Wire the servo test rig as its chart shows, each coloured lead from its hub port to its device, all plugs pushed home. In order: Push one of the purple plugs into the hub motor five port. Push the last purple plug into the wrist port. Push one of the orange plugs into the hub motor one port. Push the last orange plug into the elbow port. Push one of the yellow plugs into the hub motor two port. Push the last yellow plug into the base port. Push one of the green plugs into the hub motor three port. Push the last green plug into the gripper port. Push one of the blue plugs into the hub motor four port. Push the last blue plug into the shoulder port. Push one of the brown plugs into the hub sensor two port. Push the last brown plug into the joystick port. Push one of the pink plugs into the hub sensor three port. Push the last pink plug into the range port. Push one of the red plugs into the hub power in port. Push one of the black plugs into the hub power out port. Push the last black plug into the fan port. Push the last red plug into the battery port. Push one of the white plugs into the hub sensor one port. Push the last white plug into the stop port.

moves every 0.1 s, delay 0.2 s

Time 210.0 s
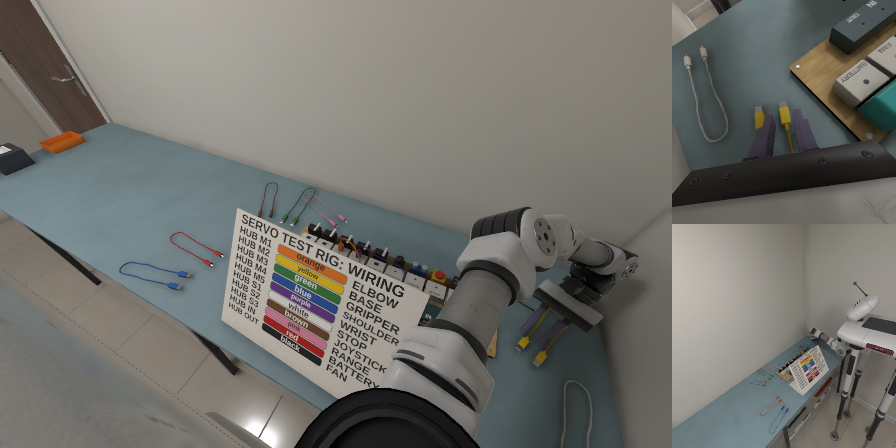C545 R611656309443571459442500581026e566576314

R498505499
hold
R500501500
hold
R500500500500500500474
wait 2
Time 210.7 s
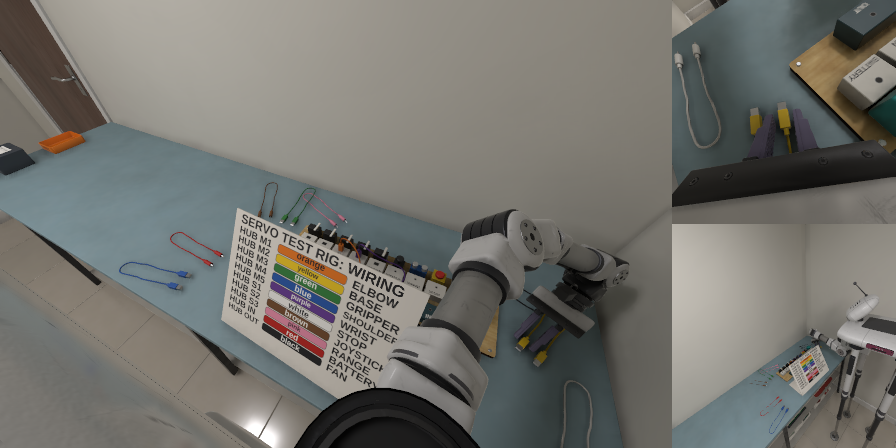C545 R610660308443571458442501581026e564579316

hold
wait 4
R500498500
R500496500
R500492500
R500489499501500499500
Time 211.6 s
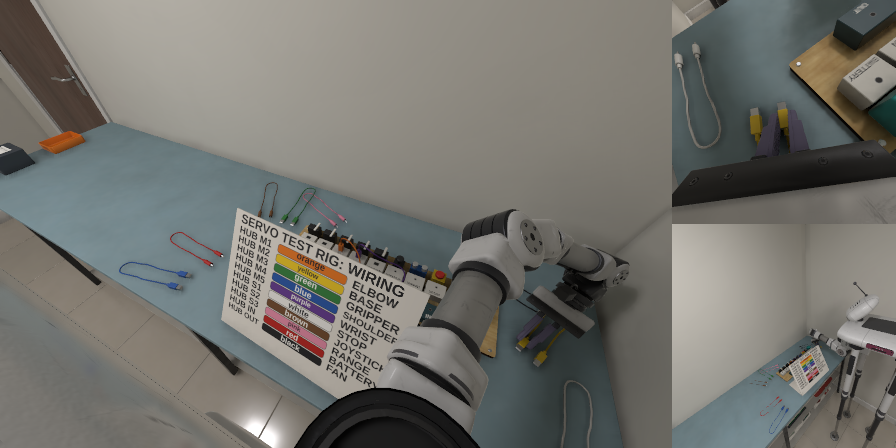C545 R610660308443571459442501581013e564578316

R500484499502500498500
R499479499503499497500
R499473498504499495500
R500469498505498493500
R500463497507498491500
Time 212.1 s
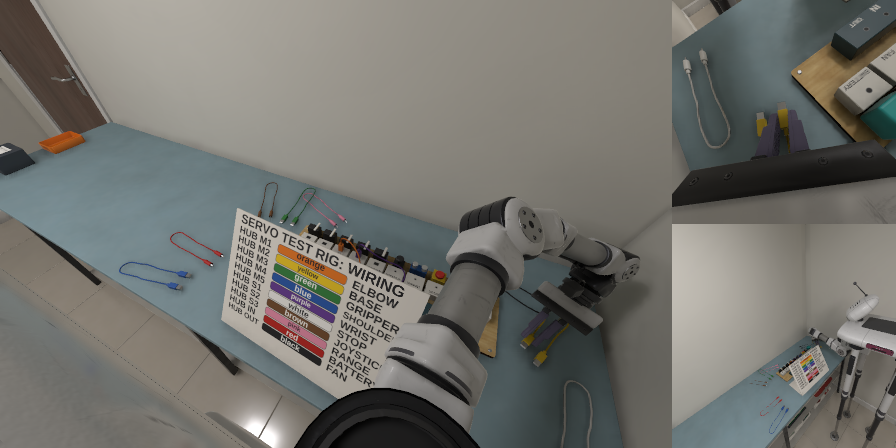C545 R610653308445573460442500581013e561572318

R500459496508497490500e471461508
R500453495510497488500e466464509
R501449494511496487500e461473511
R501444493513495485500e459480512
R501442493515495484500e458490513
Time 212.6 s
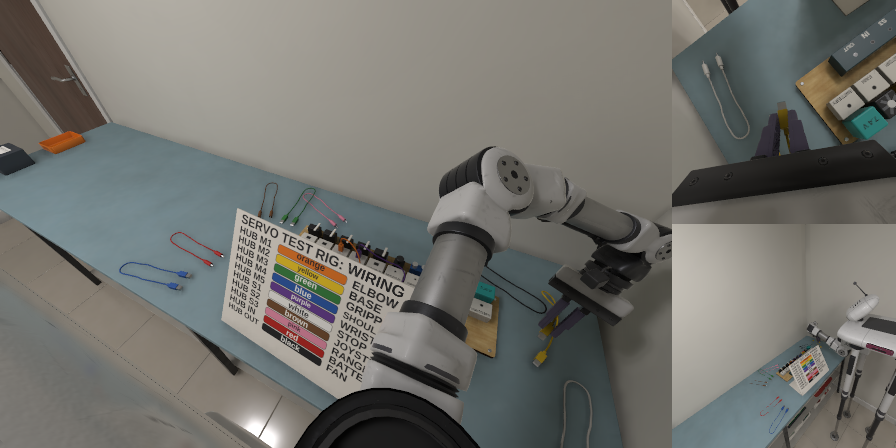C545 R610634306459586469438499579013e549554322

R502439494516494482500e463492510
R502439495517494482500e468491506
R502440499517493483500e474488502
R501442503518493484500e478485499
R501445510517492485500e482486498
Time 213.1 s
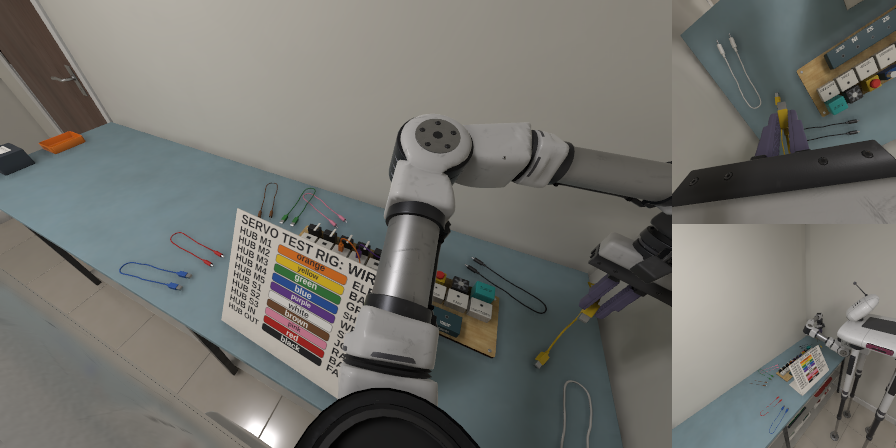C545 R610605303489599491431498572013e529547327

R500447515516491486500e483487497
R496452522515491487500e481485495
R493457526514491489500e481489497
R489463531512491491500e482497501
R485469535511491492500e479499501
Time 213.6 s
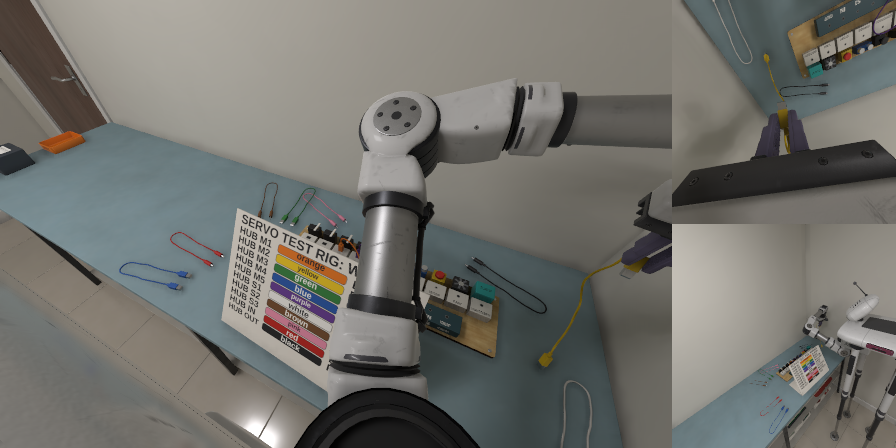C545 R610577309514597520421499561013e519540326

R480475541509491494500
R476479545508491496500
R472484549506491497500
R469489552504491498500
R465494554503491498500
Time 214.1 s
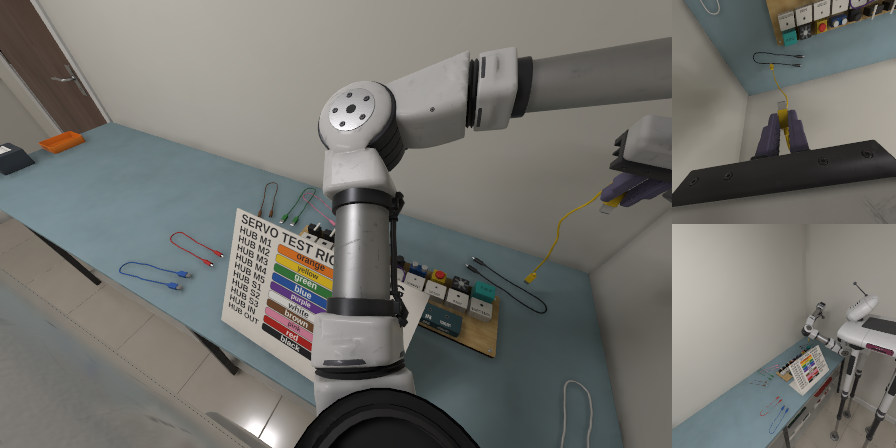C545 R602562327521589539412500547013e507538326

R462496553502492499500
R458498551502492500500
R456500550501493500500e469512499
R455502550500493500500e471513499
R455502550500493500500e473513498
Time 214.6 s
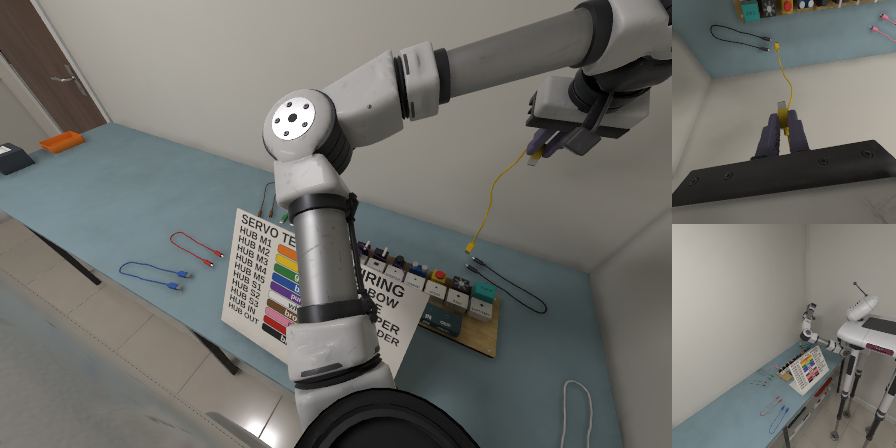C545 R584558353517587547406500534013e491540326

R454502550500492500500
R454502549501492500500
R455503548501492501500
R457504546501492501500
R460507542500490500500
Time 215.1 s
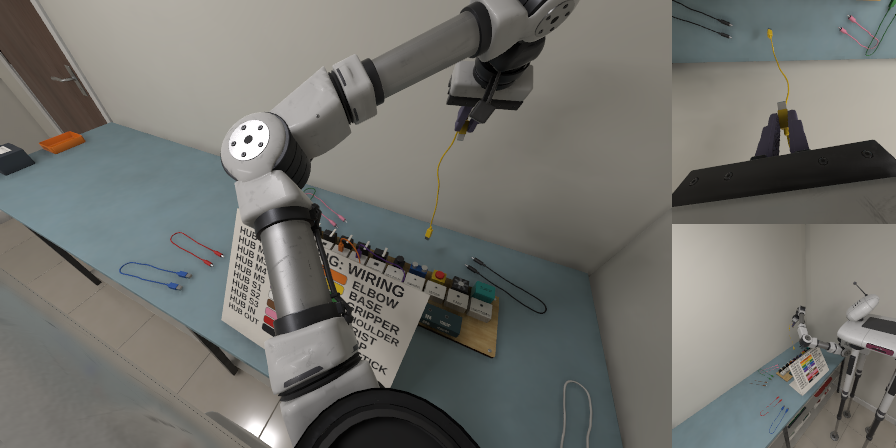C545 R561560378511587548402501522013e477546325

R463511538500488500500
R466515533501487500500
R469518529501485500500e497508502
R471521522501482500500e497506501
R473522516500479501500e498502499
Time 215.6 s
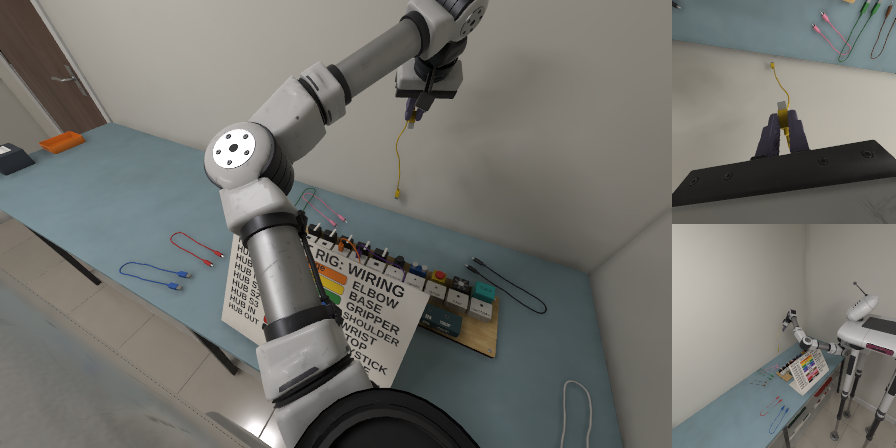C545 R542564399502587549400500504013e473549324

R474524508501477501500
R476526502501474500500
R477529495500471500500
R479530489500468501500
R481530482500466501500
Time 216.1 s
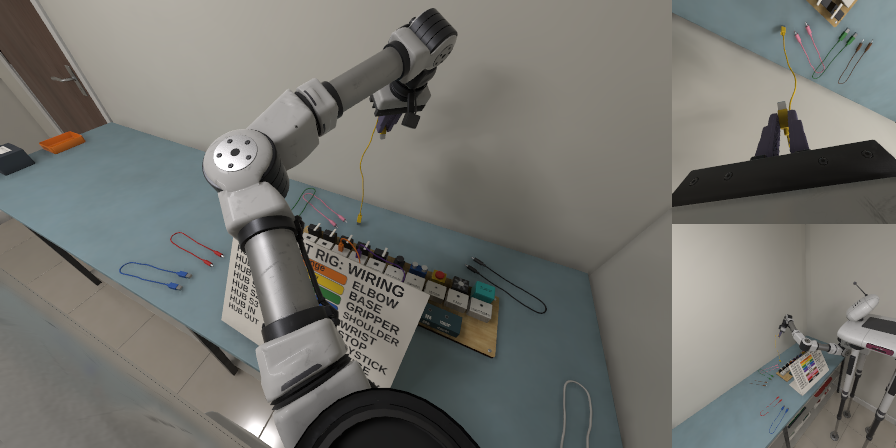C545 R528576406484586548405500467013e471551324

R482530478501465501500e502498500
R482527476500466500500e502495499
R482523476500467500500e502493498
R483519477500470500500e501494498
R484516479500473501500e500496499
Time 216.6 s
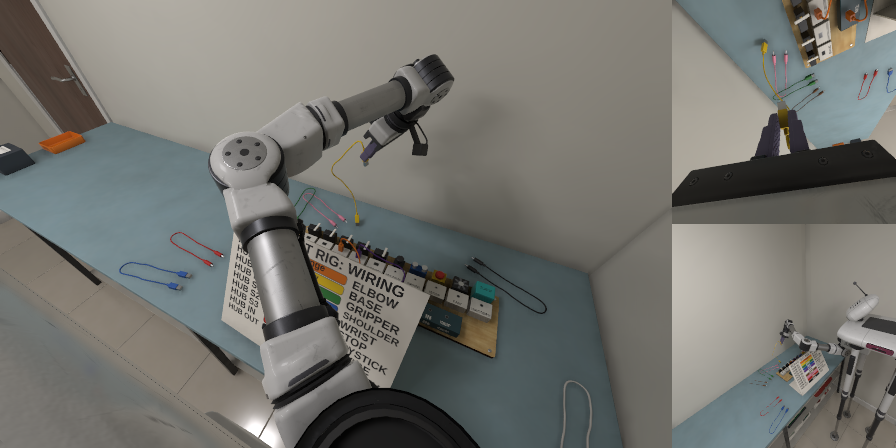C545 R519591398459586531439500421013e472552324

R487513481500476500500e499495498
R489511483500479500500e500493497
R491509486500483500500e499494497
R492507489500487500500
R494505492500491500500
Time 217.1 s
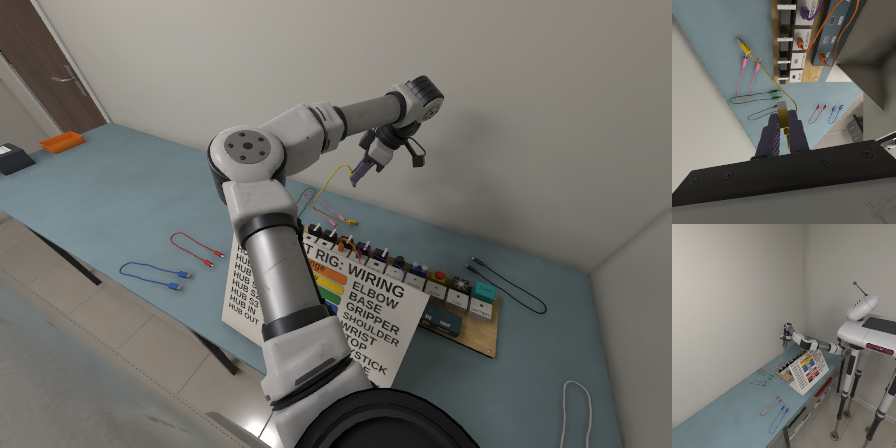C545 R511599387450586510480500402013e472549323

R496504495500494500500
R499502498500497500500
hold
hold
R500500500
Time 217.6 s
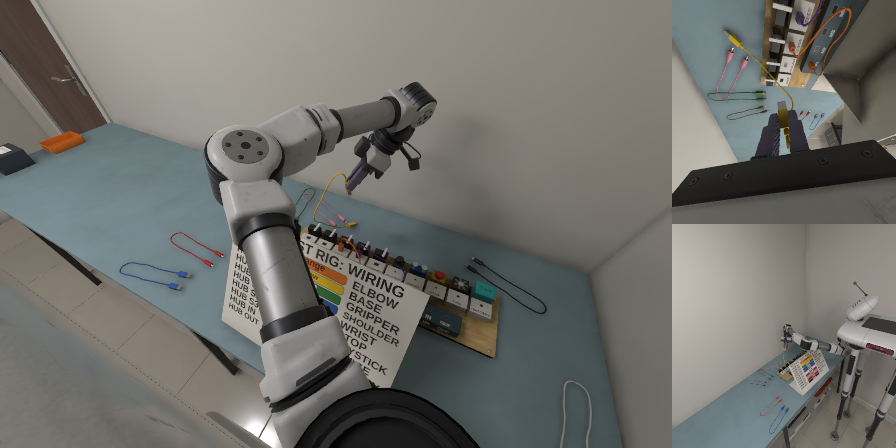C545 R509602384448586502495500400013e471549323

R499503499500498501500
R498511496500494501500e502501501
R496523492500488503500e504502502
R492535486500482504500e506501503
R490544480499475505500e509502505
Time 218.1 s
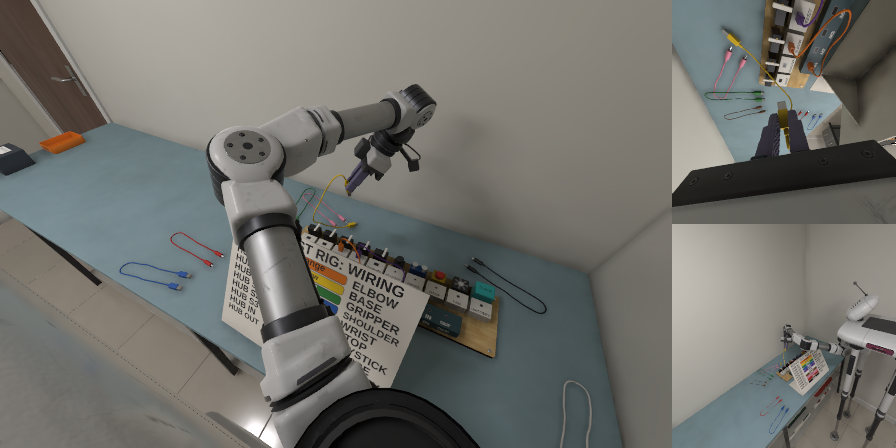C545 R508603383448585501498500400013e472550323

R487550475498468506500e511503506
R485552471497463507500e512506507
R483550468496459508500e510509507
R483545468496458507500e505512506
R485538471496461506500e501511504
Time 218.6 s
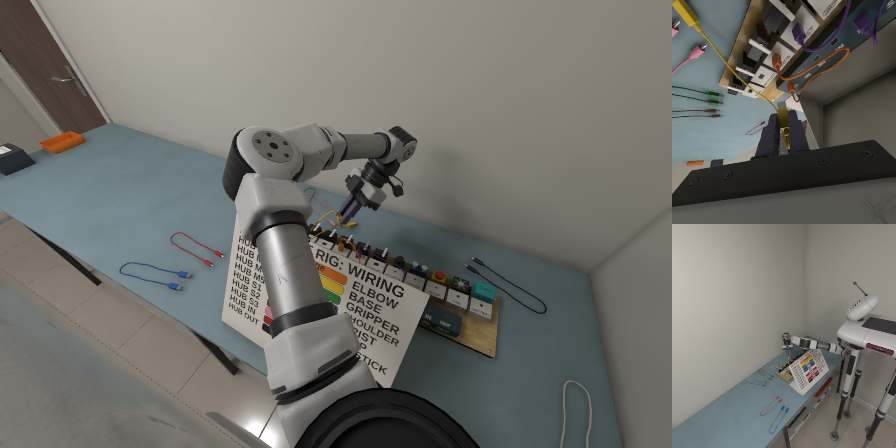C545 R503625373445579473543499410013e476551326

R488529477496468504500e499510503
R492519485496477502500e498507501
R496510492498487501500e498504500
R498504497e499503501
R500501499500499500500
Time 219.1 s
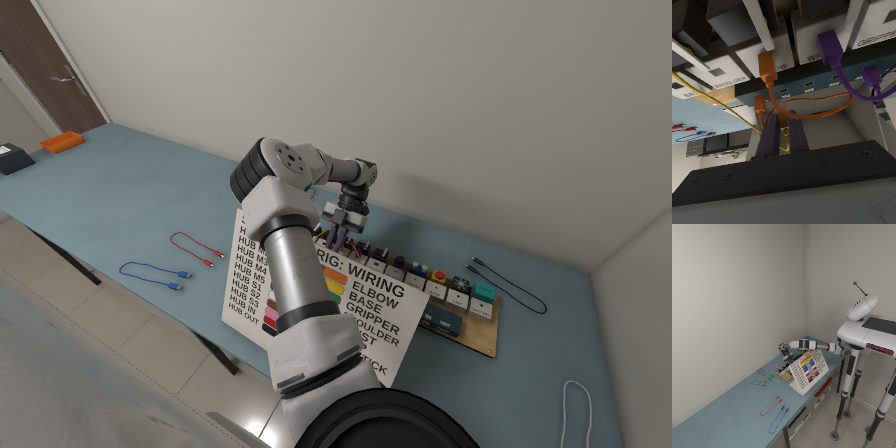C545 R496642360465571439587500450013e477556328

R500500500
hold
hold
hold
hold
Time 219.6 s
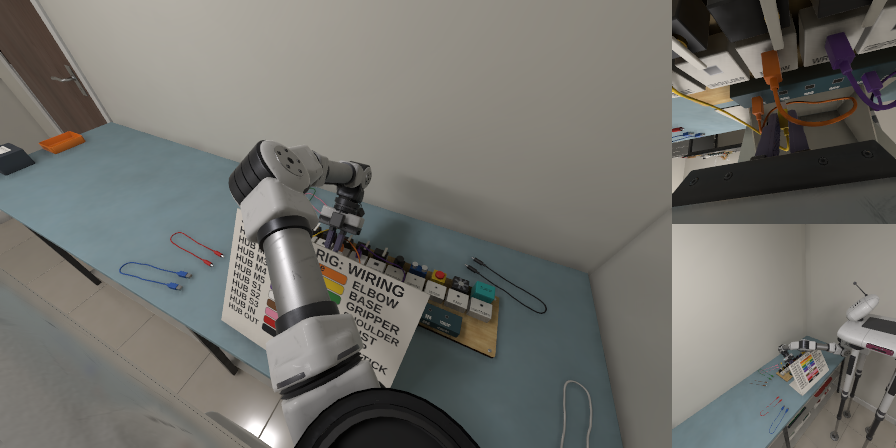C545 R496643359468571437589500455013e477557328

hold
hold
hold
R502503499499500500500
R503507498499501500500e499508502
R503508498499501500500e496511501
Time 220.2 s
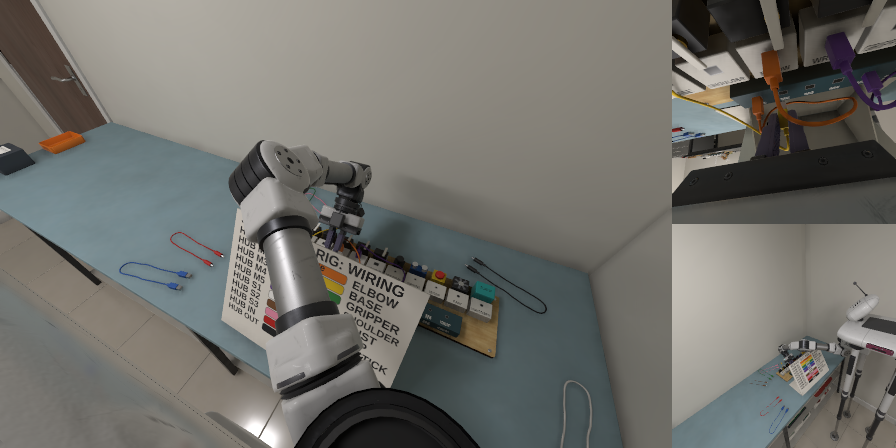C545 R496643359468571437589500454013e477557328

R501506499e495511501
R500505499
R500505499
R500504500
R500504500
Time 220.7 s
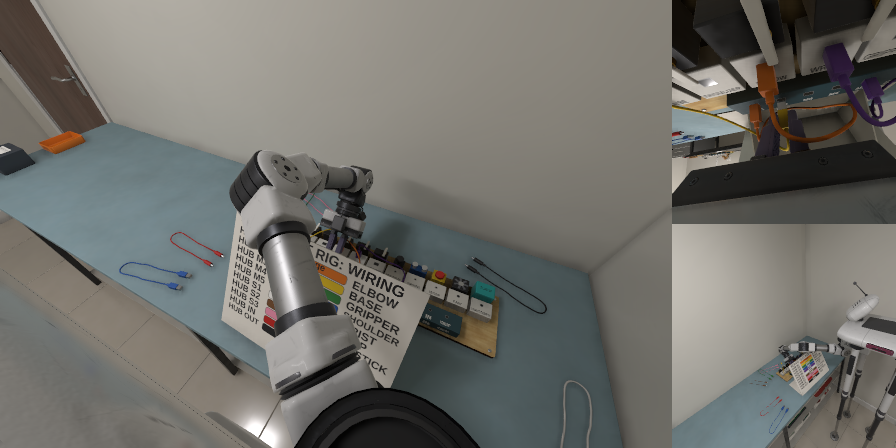C545 R497647358467570436589499454013e476561328

hold
hold
R500501500
hold
hold
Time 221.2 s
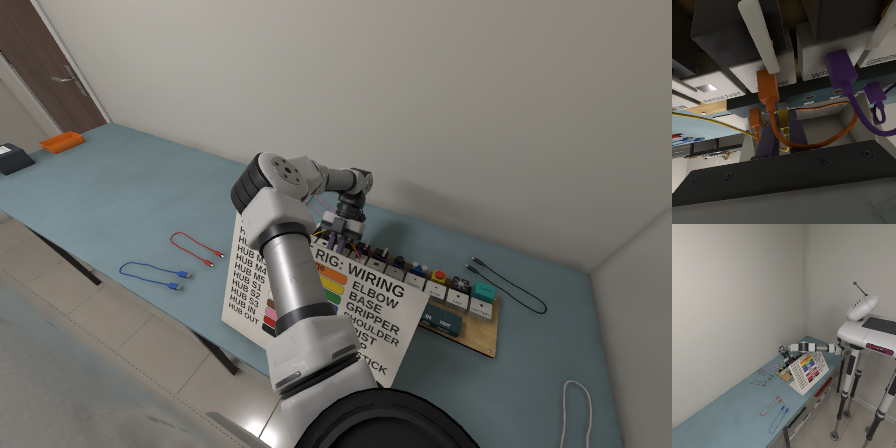C545 R497648358467570436589499454013e476562329

R500503500
R500506500
R500508500
R500509500501500499500
R500509499
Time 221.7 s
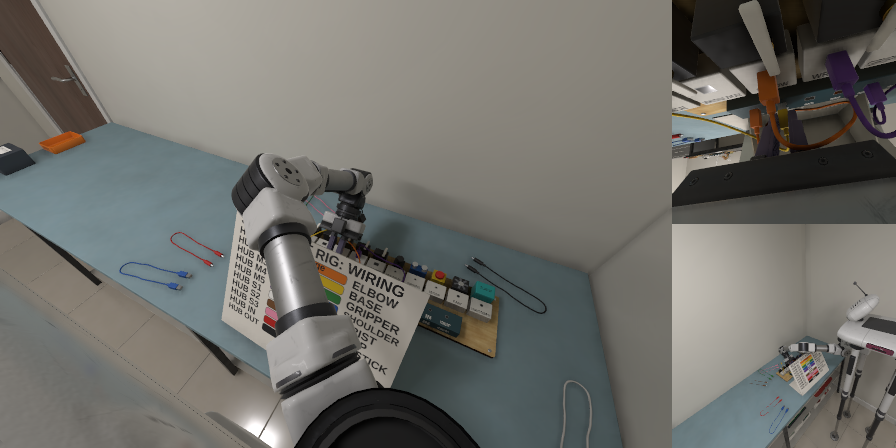C545 R497648359467570436589499454013e476562329

R500511499
R500513499501500499500
R500511500
hold
hold
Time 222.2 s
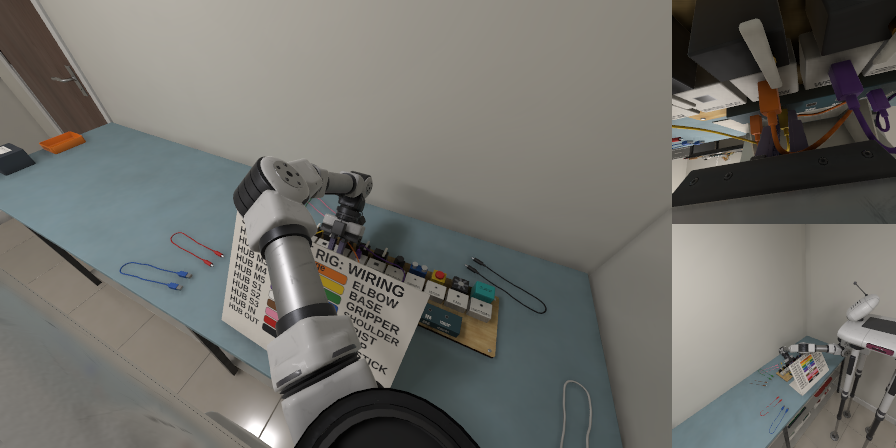C545 R497651359467570436589499454013e476564329

R500507499
R500502499501500499500
R500500499
R500499500500500500500
R500502500
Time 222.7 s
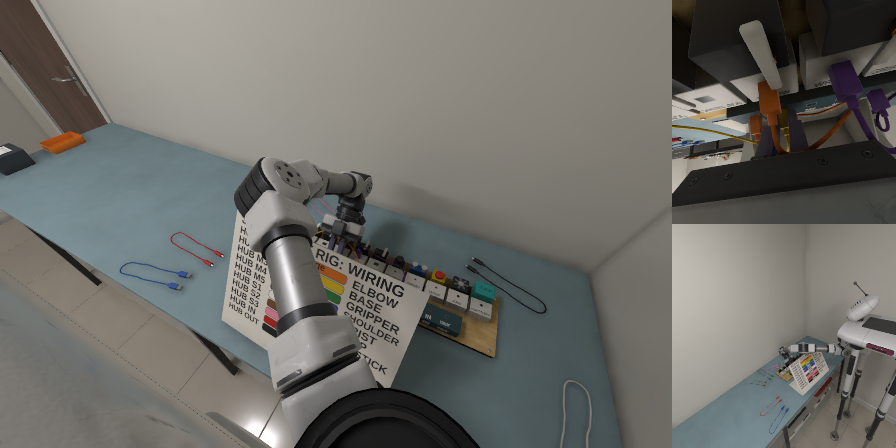C545 R497651359468570436589499454013e476564329

R500505500
R500503500
R500501500500500500510
R500501500501500499509
hold
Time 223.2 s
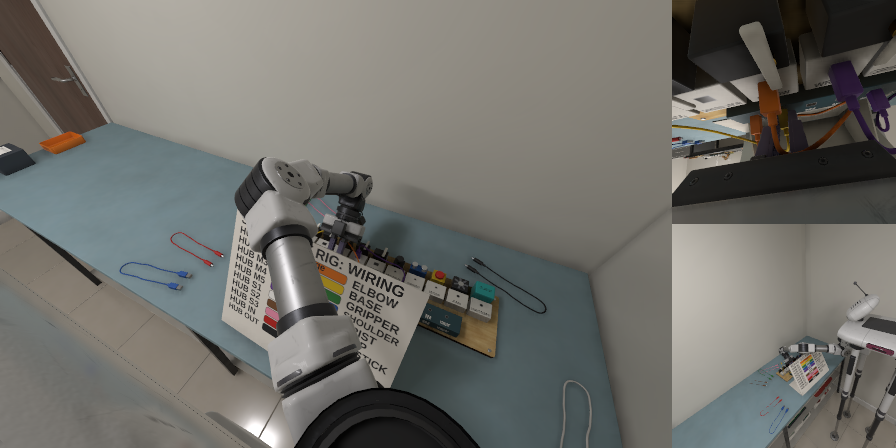C545 R497651359467569436589499454013e476564330

hold
R500501500500500500500
R500500500
hold
hold
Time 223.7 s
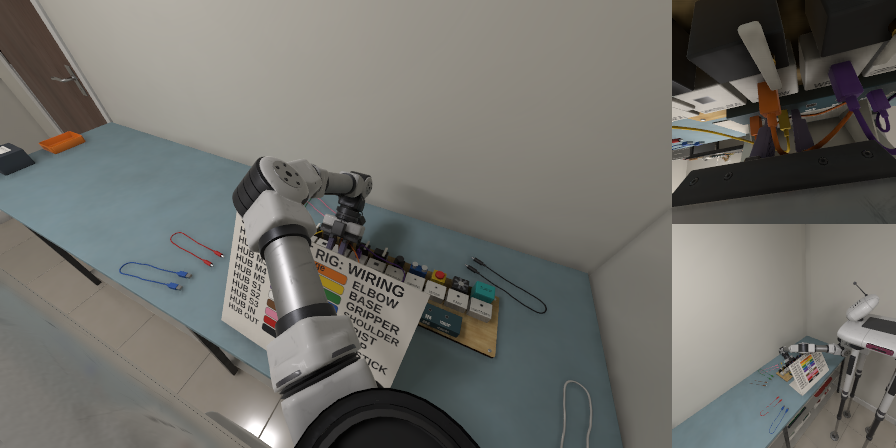C545 R497651358468570436589499454022e476564329

hold
R501497502
R502493504
R504484508
R506476511
R510467516504500498500
R514461520509500496504
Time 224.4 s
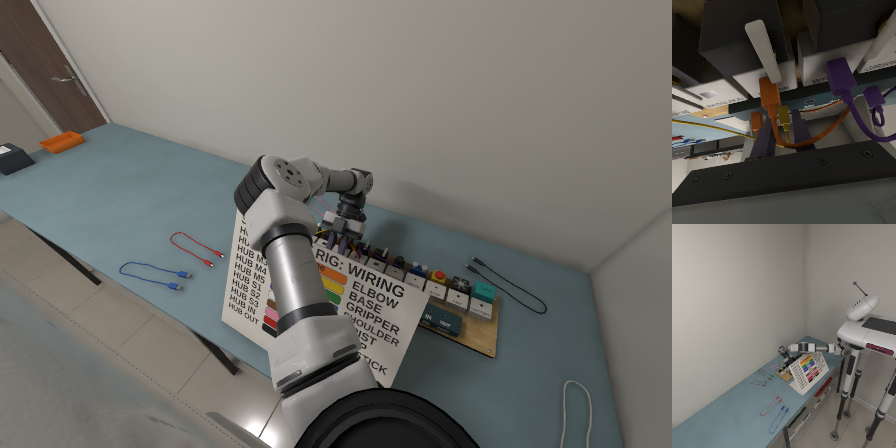C545 R497648360468570436589499454022e477563329

R518458523517500492500
R523460524523500488500e481468482
R531467522527500486500e472477479
R539475517528500486500e469492482
R549485507524500488500e474507489
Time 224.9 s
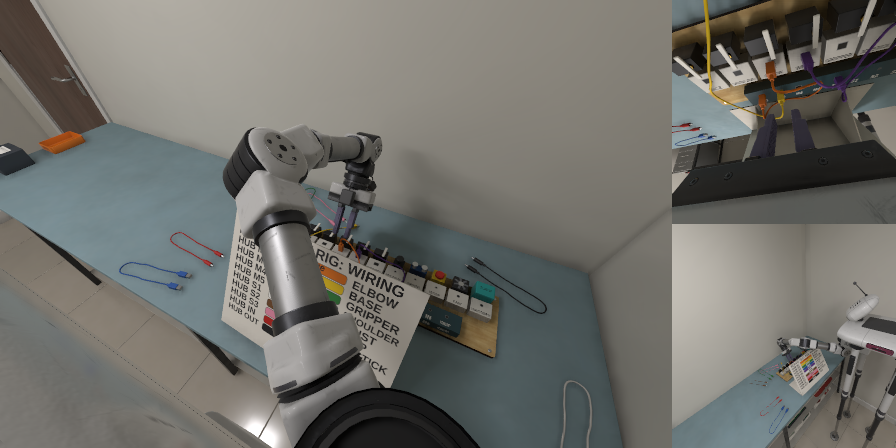C545 R505629370476585453588499453024e475550325

R556491498520500489500e483512496
R562497491516500491500e497506501
R565499487515500492500e508498504
R566501484513500493500e513506509
R566501483513500493500e515510511
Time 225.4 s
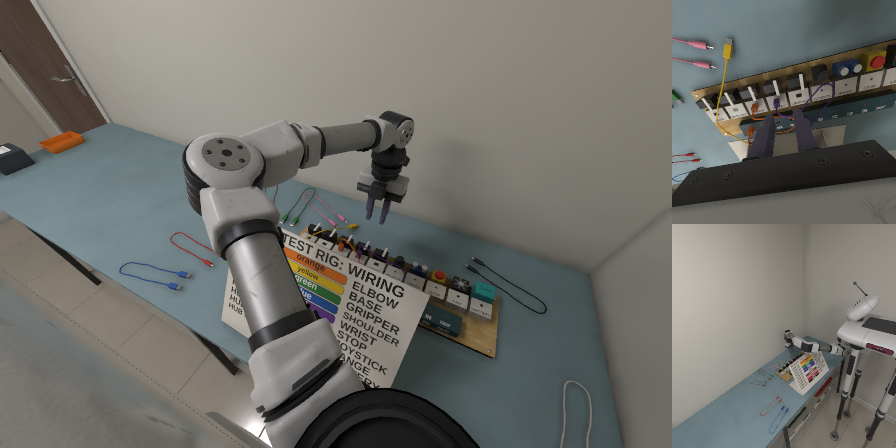C545 R530621372494599490588500453026e465550320

R565501484513500492500
R565500484513500492500
R565499484513500493500
R565499484513500493500
R559499486512500494500e535498510
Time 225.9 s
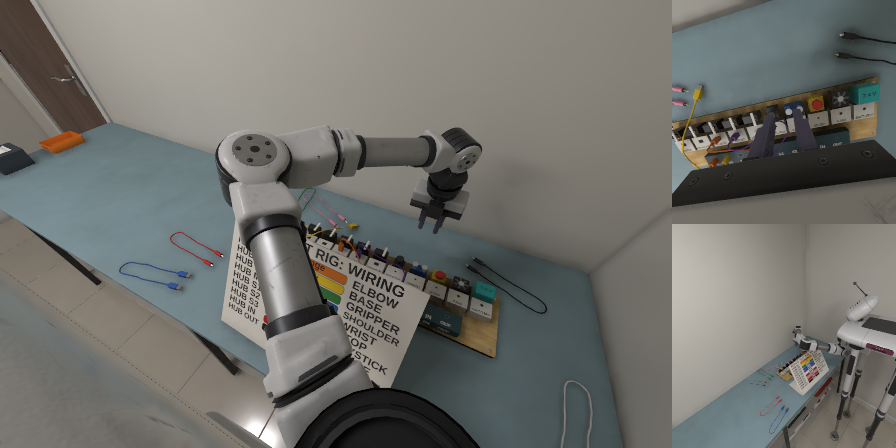C545 R562621364507599513589500454026e475551325

R550500487510500494500e529512512
R536500491508500496500e521515510
R523500494505500497500
R511499498
R503499500501500499500
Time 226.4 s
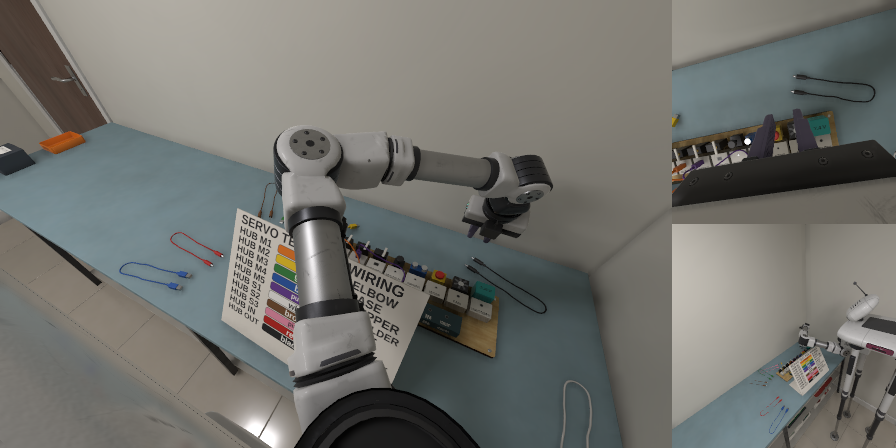C545 R589621357516594531589500454026e491553331

R500500500
hold
hold
B500501500
B500504500
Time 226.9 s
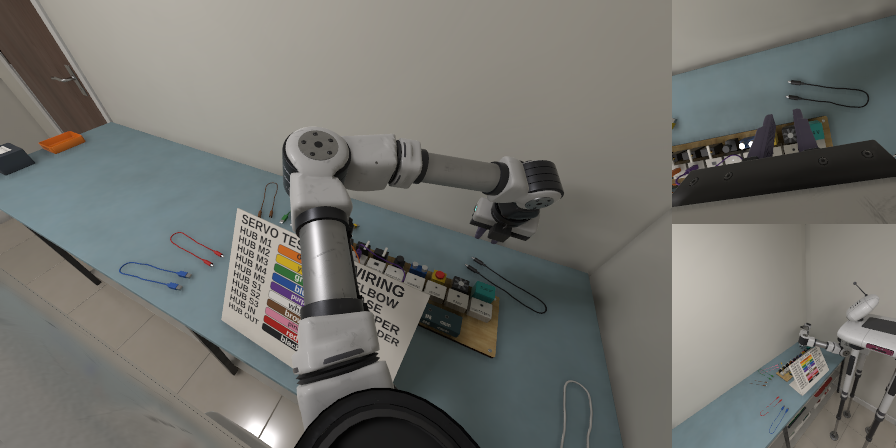C545 R592621357518593533589500454026e493553331

B500509500
R499500501 B500514500
B500519500
B500523500
B500528500
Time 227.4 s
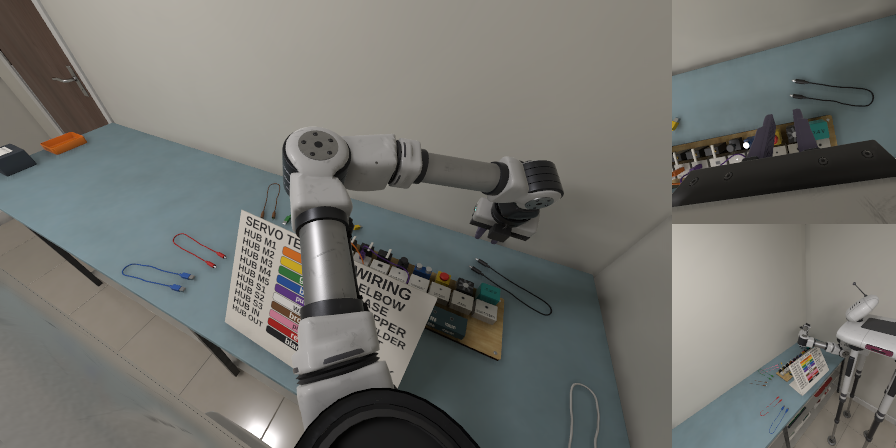C545 R592621357517593533589500454026e494553331

B501531500
B501535500
B500538500
B500541500
B500543500
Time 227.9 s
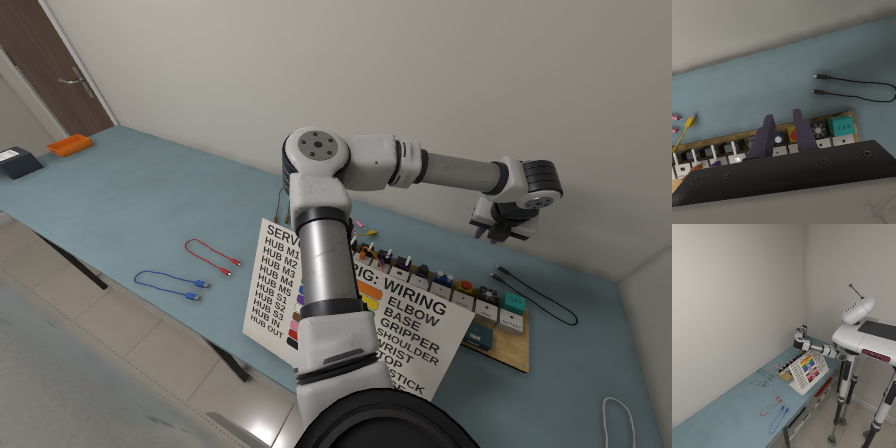C545 R592621357517593533589500454026e494553330

B501545500
B500546500
B500547500
B500547500
B501547500
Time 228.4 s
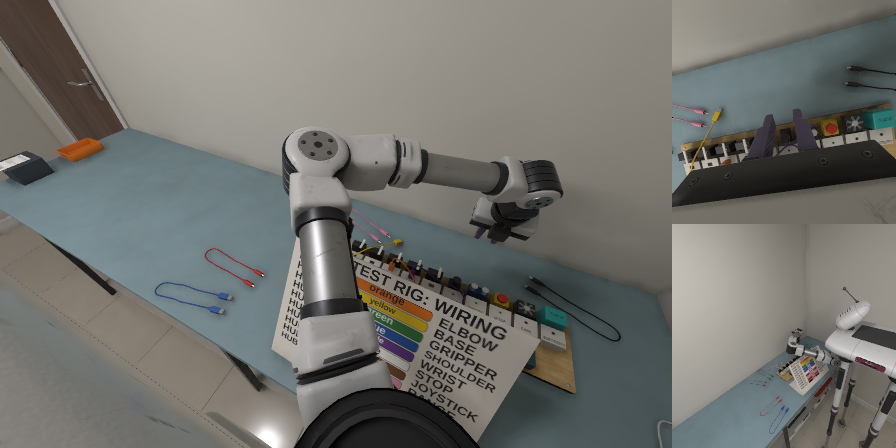C545 R592621357518593533589500454026e495553330

B501547501
B501546501
B500544500
B500541500
B500538500
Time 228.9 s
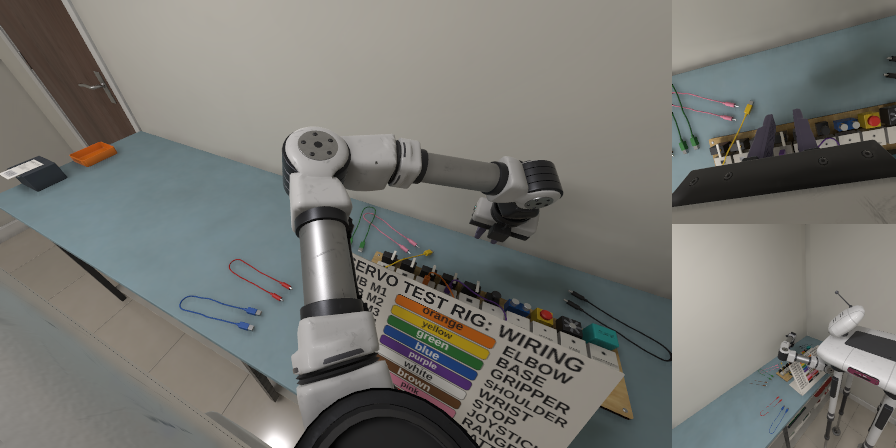C545 R592621357518593533589499454026e495553330

B500535500
B500532500
B500528500
B501524500
B501519500
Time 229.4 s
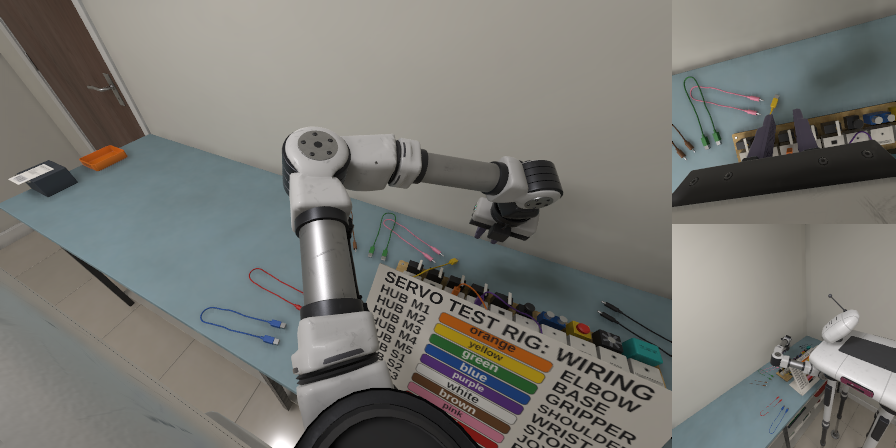C545 R592621357518593533589499454026e494553330

B500515500
B500510500
hold
hold
hold
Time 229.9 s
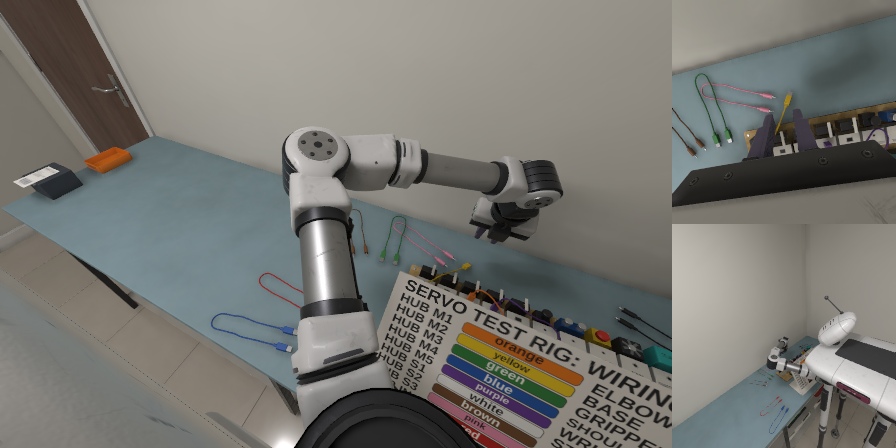C545 R592620357518593533589499454026e493554331

hold
hold
hold
hold
R500504501500503500500
